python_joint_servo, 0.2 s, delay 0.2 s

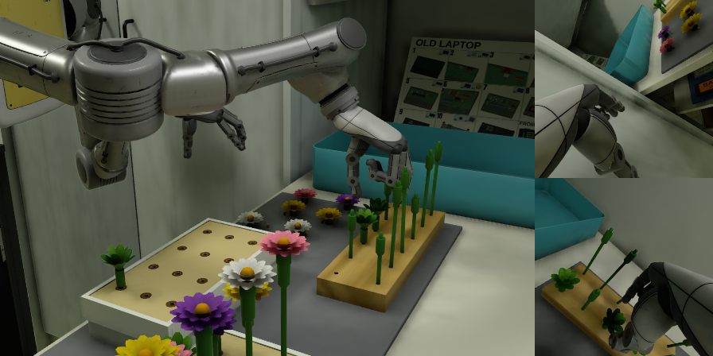R joints 71 34 -57 74 -137 77 -118, 762 -87 106, 0 0 -100, 98 -18 0, 33, tips 13 17 134, 16 84 136, 7 47 80, -11 44 71. L joints -1 7 -45 139 -51 -110 26, 396 207 72, 11 37 -92, -95 -24 -21, 104, tips 9 10 133, 25 -112 135, 6 -113 135, -11 -113 131. Torso joints 713. Base. Camera 769 -1013 459, -19 92 -34, 98 20 -1
right.servo_j([1.238, 0.602, -1.001, 1.285, -2.392, 1.347, -2.067])
right.gripper.move(0.033)
right.move_thumb(0.013, 0.017, 0.134)
right.move_index(0.016, 0.084, 0.136)
right.move_middle(0.007, 0.047, 0.080)
right.move_ring(-0.011, 0.044, 0.071)
left.servo_j([-0.013, 0.117, -0.780, 2.432, -0.890, -1.925, 0.445])
left.gripper.move(0.104)
left.move_thumb(0.009, 0.010, 0.133)
left.move_index(0.025, -0.112, 0.135)
left.move_middle(0.006, -0.113, 0.135)
left.move_ring(-0.011, -0.113, 0.131)
torso.move(0.713)
base.move(0.000, 0.000, 0.000)

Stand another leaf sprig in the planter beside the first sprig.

right.servo_j([1.220, 0.592, -1.014, 1.275, -2.409, 1.322, -2.057])
right.move_thumb(0.014, 0.017, 0.134)
